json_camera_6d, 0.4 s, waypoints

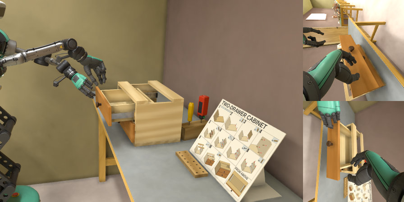R -246 -89 1344, 43 90 8, 38 -26 89, 34, tips 15 22 124, 24 71 125, 6 71 125, -10 40 66, -21 39 59. L -334 -38 1595, 69 57 45, -34 -30 89, 34, tips 15 -22 124, 23 -71 126, 6 -71 125, -10 -40 66, -21 -39 60. Base. Camera 646, 5 -95 -30
{"right": {"position": [-0.246, -0.089, 1.344], "rotation": [-0.820, 0.351, 0.452, 0.380, -0.257, 0.889], "gripper": 0.034, "thumb": [0.015, 0.022, 0.124], "index": [0.024, 0.071, 0.125], "middle": [0.006, 0.071, 0.125], "ring": [-0.010, 0.040, 0.066], "little": [-0.021, 0.039, 0.059]}, "left": {"position": [-0.334, -0.038, 1.595], "rotation": [-0.645, 0.764, 0.012, -0.338, -0.299, 0.893], "gripper": 0.034, "thumb": [0.015, -0.022, 0.124], "index": [0.023, -0.071, 0.126], "middle": [0.006, -0.071, 0.125], "ring": [-0.010, -0.040, 0.066], "little": [-0.021, -0.039, 0.060]}, "base": [0.000, 0.000, 0.000]}

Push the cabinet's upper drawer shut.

{"right": {"position": [-0.252, -0.013, 1.367], "rotation": [-0.772, 0.620, 0.142, -0.064, -0.298, 0.952], "gripper": 0.034, "thumb": [0.015, 0.022, 0.124], "index": [0.024, 0.071, 0.125], "middle": [0.006, 0.072, 0.125], "ring": [-0.010, 0.040, 0.066], "little": [-0.021, 0.039, 0.059]}, "left": {"position": [-0.334, -0.037, 1.595], "rotation": [-0.645, 0.764, 0.012, -0.338, -0.300, 0.892], "gripper": 0.034, "thumb": [0.015, -0.022, 0.124], "index": [0.023, -0.072, 0.126], "middle": [0.006, -0.071, 0.126], "ring": [-0.010, -0.040, 0.066], "little": [-0.021, -0.039, 0.060]}, "base": [0.000, 0.000, 0.000]}
